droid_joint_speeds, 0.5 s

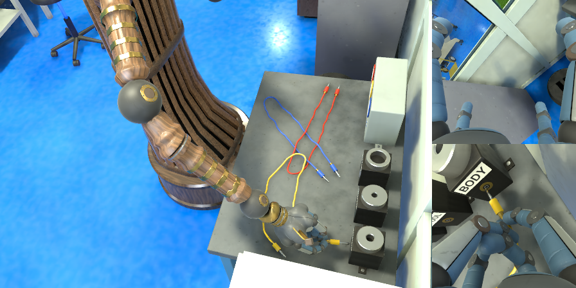R joints 59 70 -132 55 -3 9 -91, 806 -561 59, 67 18 -72, -70 -19 -69, 0, tips 0 19 149, 10 1 175, 0 -24 111, -9 1 174. L joints 42 -1 -1 138 31 -87 64, 576 480 399, 83 5 -56, 5 -100 -1, 195, tips 0 110 179, 110 0 179, 0 -110 179, -110 0 179. Torso joints 518. Camera 886 -1081 1282, -36 49 -80, 90 41 -15

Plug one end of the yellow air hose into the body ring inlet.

[0.05, 0.01, 0.00, 0.07, -0.02, -0.03, -0.01, 1.00, 0.000, -0.001, 0.006, 0.000, 0.000, 0.000, 0.000, 0.000, 0.000, 0.000, 0.000, 0.000, 0.00, 0.00, 0.00, 0.00, 0.00, 0.00, 0.00, 0.00, 0.000, 0.000, 0.000, 0.000, 0.000, 0.000, 0.000, 0.000, 0.000, 0.000, 0.000, 0.000, 0.000]
